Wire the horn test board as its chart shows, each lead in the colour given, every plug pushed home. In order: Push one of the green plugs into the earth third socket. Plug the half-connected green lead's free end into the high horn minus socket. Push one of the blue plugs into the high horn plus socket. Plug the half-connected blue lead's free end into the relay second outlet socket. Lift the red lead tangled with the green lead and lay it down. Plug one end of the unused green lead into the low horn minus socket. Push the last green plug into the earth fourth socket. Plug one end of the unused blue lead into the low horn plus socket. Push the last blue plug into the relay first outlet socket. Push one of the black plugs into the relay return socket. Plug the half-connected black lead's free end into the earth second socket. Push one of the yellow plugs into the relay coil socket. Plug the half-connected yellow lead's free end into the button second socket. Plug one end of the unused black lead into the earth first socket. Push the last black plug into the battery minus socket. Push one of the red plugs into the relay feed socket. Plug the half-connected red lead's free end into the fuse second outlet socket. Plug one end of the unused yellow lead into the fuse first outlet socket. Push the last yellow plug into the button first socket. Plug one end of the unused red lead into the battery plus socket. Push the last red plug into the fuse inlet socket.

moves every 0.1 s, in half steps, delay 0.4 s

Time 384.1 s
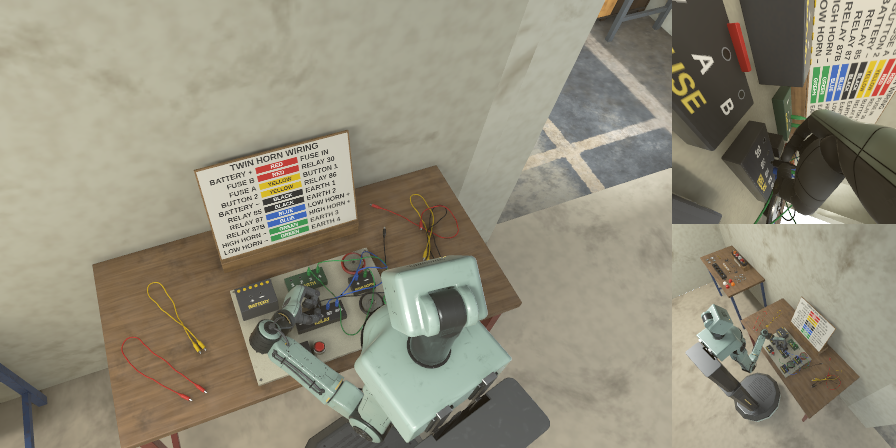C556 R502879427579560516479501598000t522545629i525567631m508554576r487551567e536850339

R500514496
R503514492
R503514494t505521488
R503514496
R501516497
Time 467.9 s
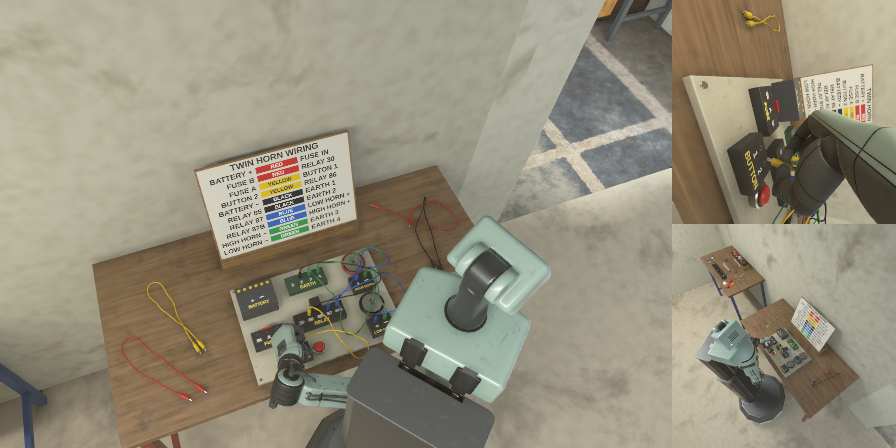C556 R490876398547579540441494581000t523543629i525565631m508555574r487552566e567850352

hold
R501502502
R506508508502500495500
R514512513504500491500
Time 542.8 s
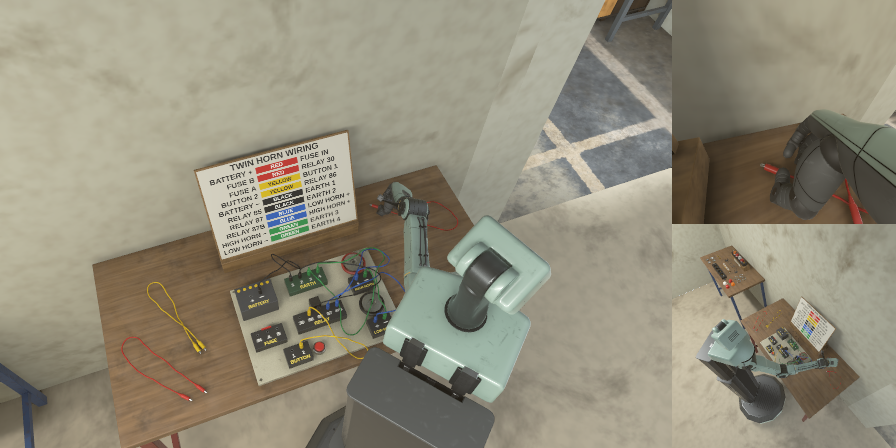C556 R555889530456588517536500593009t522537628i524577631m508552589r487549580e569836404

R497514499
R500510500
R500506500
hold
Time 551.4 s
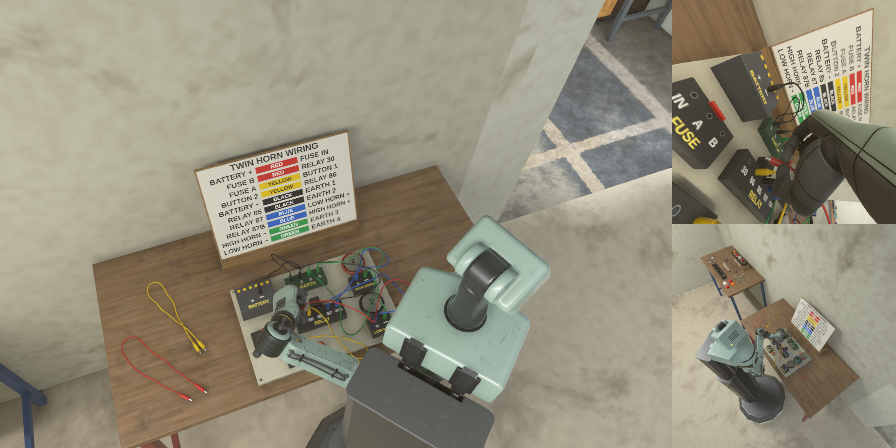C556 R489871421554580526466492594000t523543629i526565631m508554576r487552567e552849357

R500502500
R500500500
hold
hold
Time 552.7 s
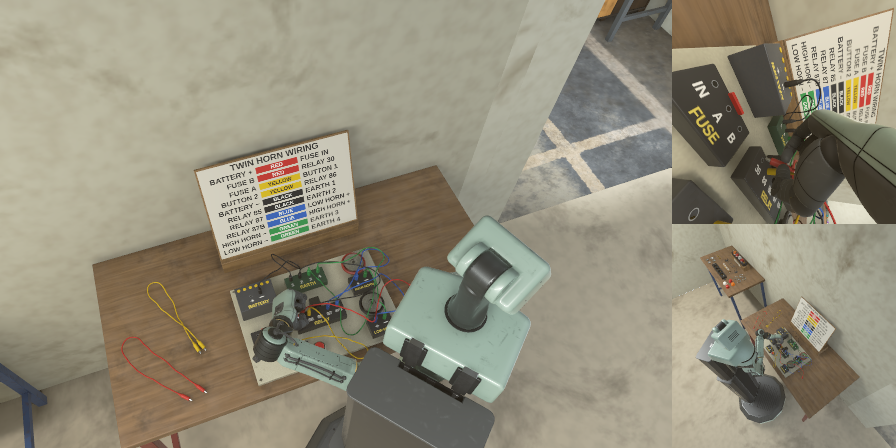C556 R490876422561574527465494594000t523542629i525565632m508554576r487552567e550849357

R502506504
R502504504
Rt501505498i501495497
R500502500t501507497i501494496
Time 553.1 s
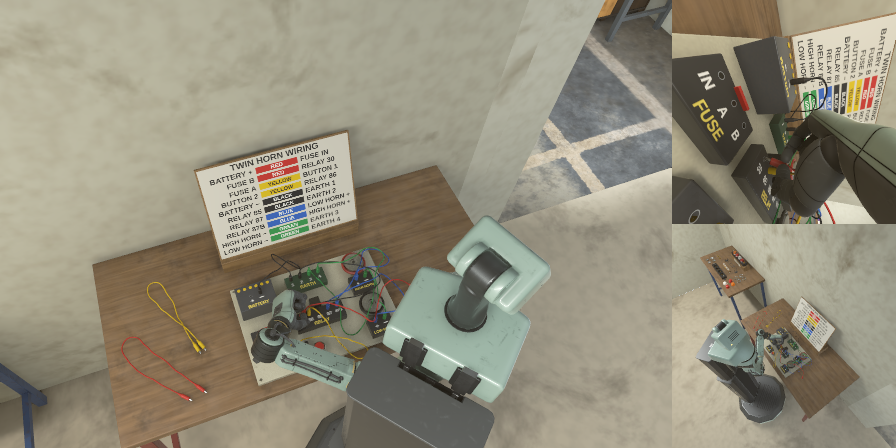C556 R491878423564572528465495594000t523542629i525565632m508554576r487552567e550849357

R496500497501500497500i501493496
R494500497502500495500t501509496
R491500496502500495500t501507496
R491500496t501505498i501496498
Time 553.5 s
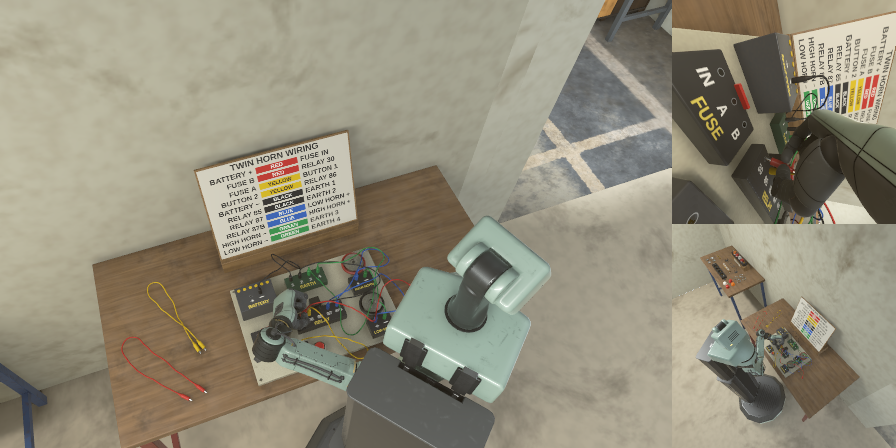C556 R492878424563572528465495594000t523542629i525565631m508554576r487552567e550849357

R491500496503500496500
R493500495502500495500t501506498i501495497
R491502496502502495500t501507497i501494496
R491502496t501508496i501492495
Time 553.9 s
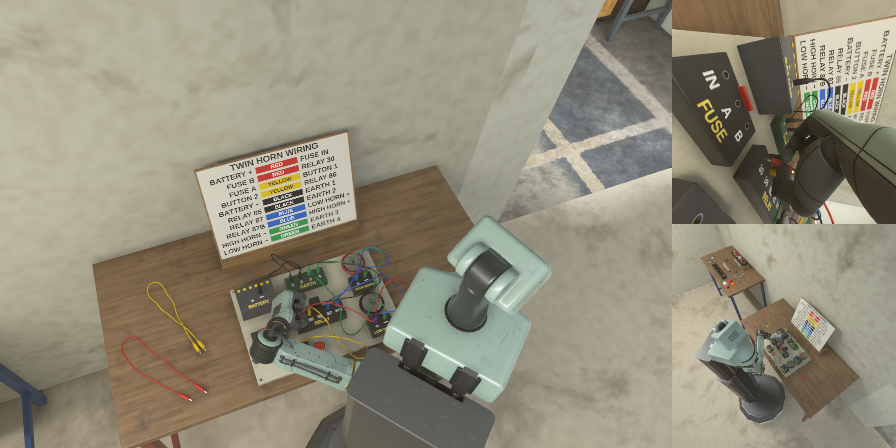C556 R490878423566570529465495593000t523542629i525565631m508554576r487552567e548848357

R491502496500500496500i501491495
R492504497500500496500t502509495i502490494
R495502498501500497500t502510495i502490494
hold
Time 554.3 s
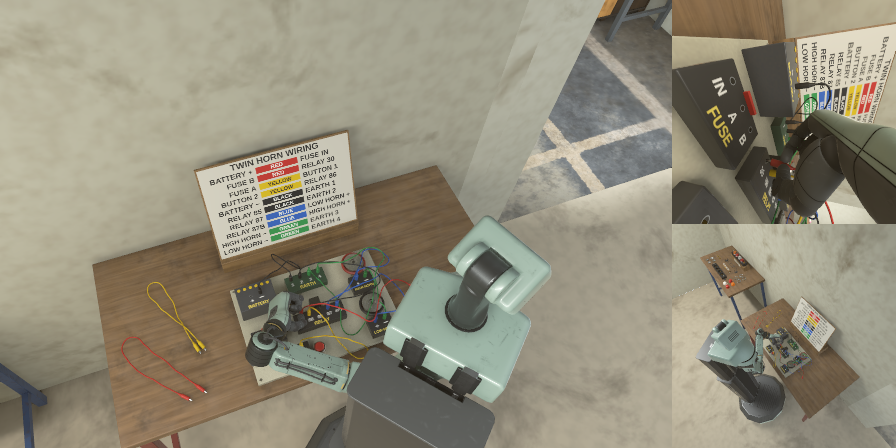C556 R489878422568567529465494594000t522543629i525565632m508554576r487552567e546848358

hold
Rt502507497i502493496
Rt502506497
R500502500t502504498i501495497
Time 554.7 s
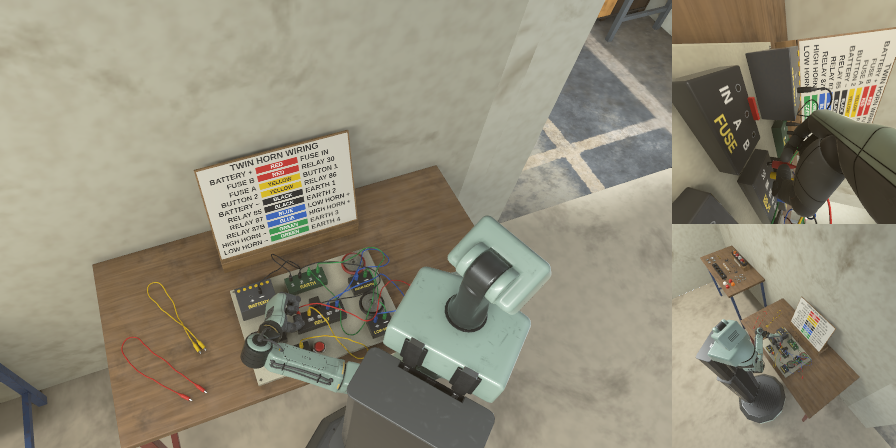C556 R487878422570565530465495594000t522542628i525565632m508554576r487552567e544848358

Rt501505498i500494497
Rt501507497i500493496
Ri501492496
Rt502509496i502491495
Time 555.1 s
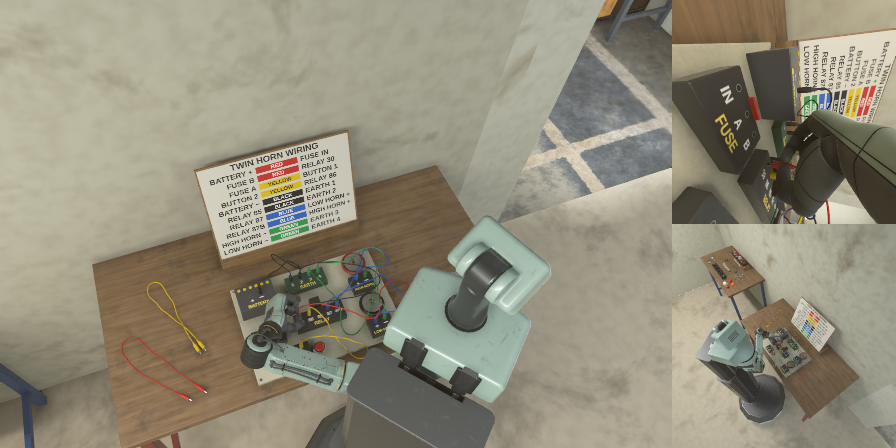C556 R487878422570565530465495594000t523542628i526565632m508554576r487552567e544848358

Rt502510496
Rt502516492i503485490m500500501r500499501
Rt504523487i505478484
R501502497t504523486
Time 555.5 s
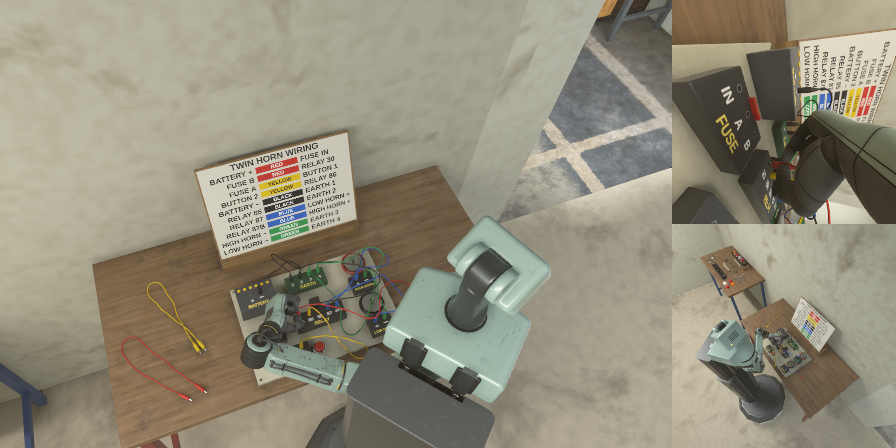C556 R487878422570565530465495594000t523542628i525565632m508554576r487552567e544848358

R502502495t504524486i505476483
R503504496501500497500m500500499r500501499
R501504502502500495500
R501504502503500492500
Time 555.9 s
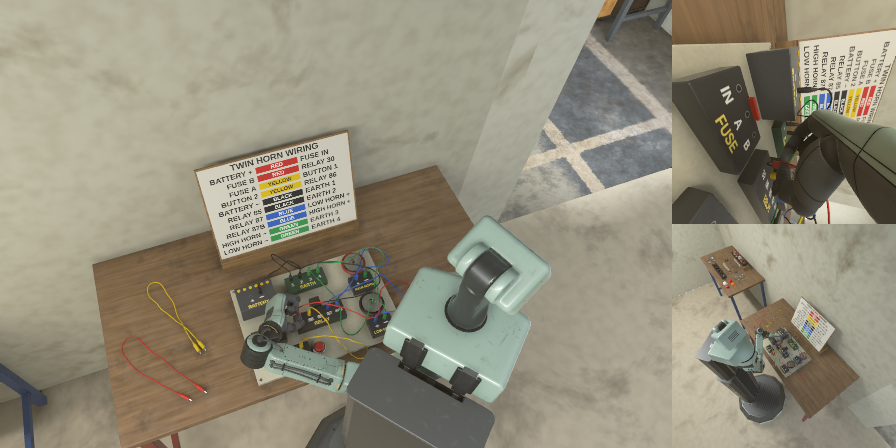C556 R487878422570566530465495594000t522543629i525566632m508554576r487551568e544848358

R504504498
R504506498500500496500
R504506503
R504506503500500500500
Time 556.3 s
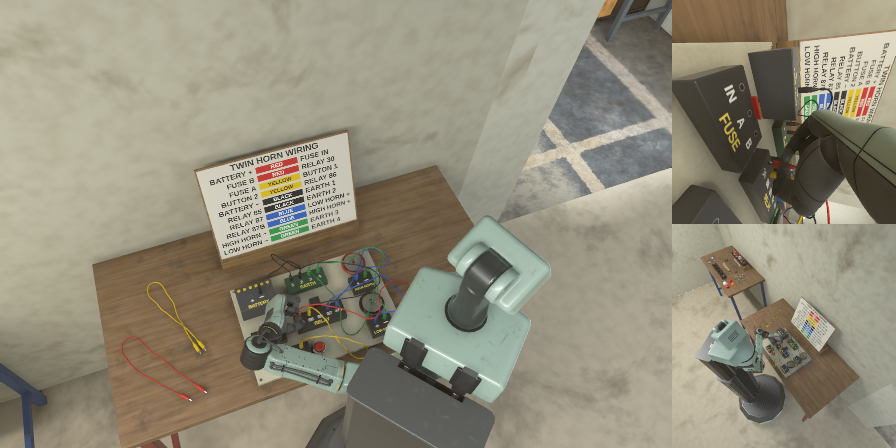C556 R487878421571563530465494594000t522543629i525566632m508554576r487552567e543847358

R504506495500500504500
R503506496498500505500
R502506504497500506500
hold
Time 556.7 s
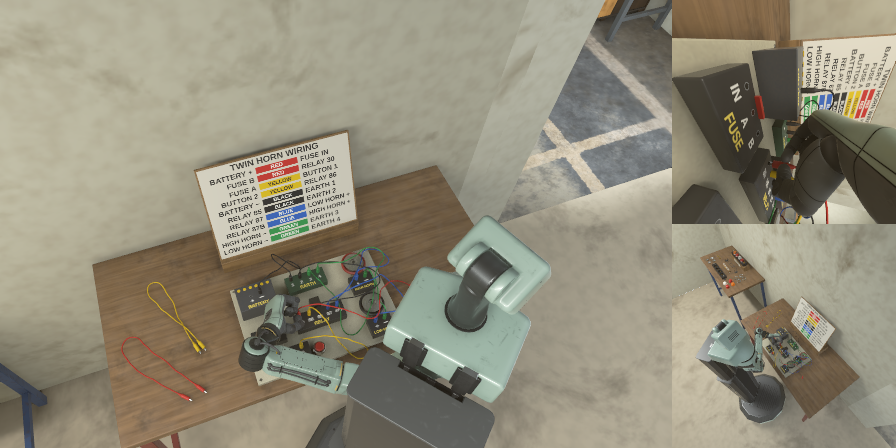C556 R488878422573562531465495593000t522543629i525566632m508554575r487552567e543847358

R503506496
R502506495
R500506500
R501506502
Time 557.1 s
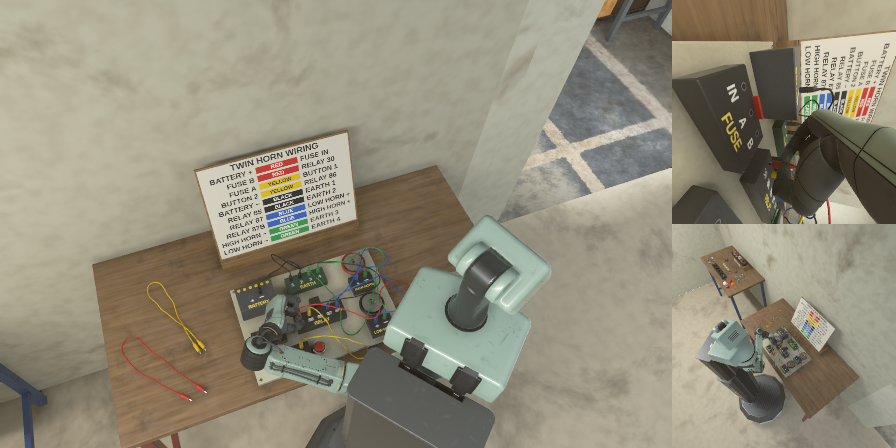C556 R488879422570565530465494594000t522543629i524566632m508554575r487552567e544848358

hold
R502506499
hold
hold
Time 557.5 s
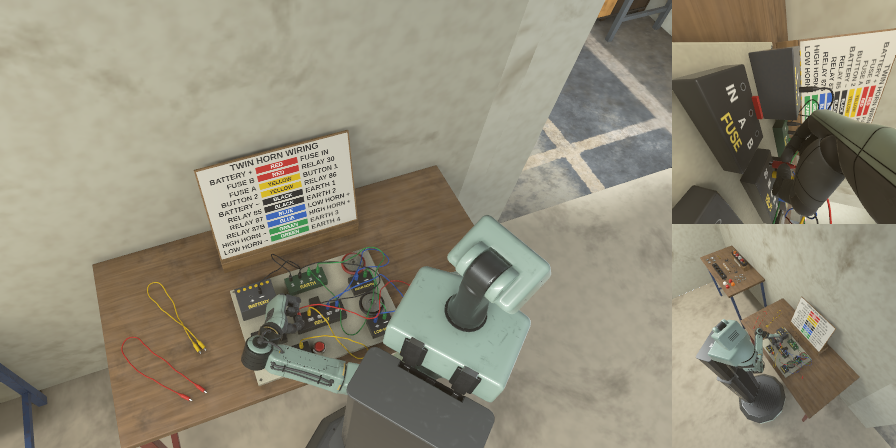C556 R488879422570565530465494594000t522543629i524566632m508554575r487552567e544848358

R499508498
R499512498
R502514499
R505514497
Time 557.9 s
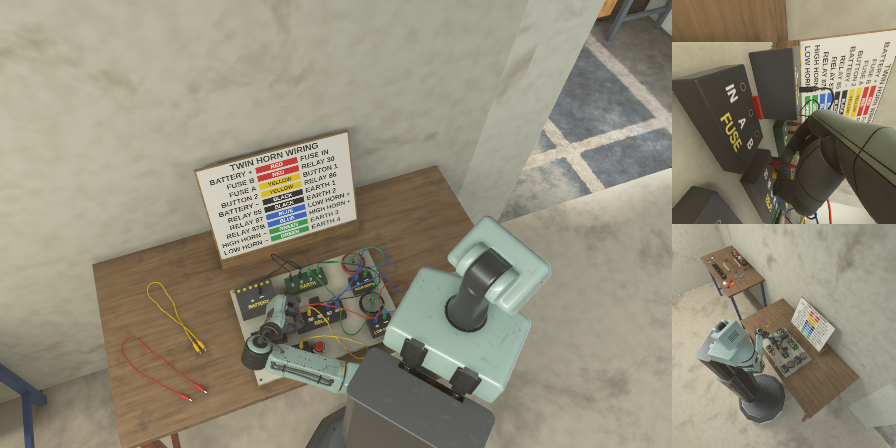C556 R488879421570565530465494594000t522543629i524566632m508554575r487552567e544848358

R505516497
R504518500
R503518501497500499500
R500516500
